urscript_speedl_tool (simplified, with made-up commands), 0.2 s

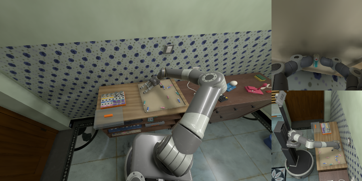R 157 786 698, -38 90 22, -71 -12 -69, 15, tips 0 -21 158, 30 125 157, 0 18 160, -30 123 159. Base. Camera 1651, 0 78 62, 100 0 0

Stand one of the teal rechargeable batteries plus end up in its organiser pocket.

speedl(in_tool([0.002, -0.001, 0.007, 0.00, 0.00, 0.00]), a=5)
rq_move(230)
set_thumb([0.000, 0.000, 0.000])
set_index([0.000, 0.000, 0.000])
set_middle([0.000, 0.000, 0.000])
set_ring([0.000, 0.000, 0.000])
set_base([0.000, 0.000, 0.00])
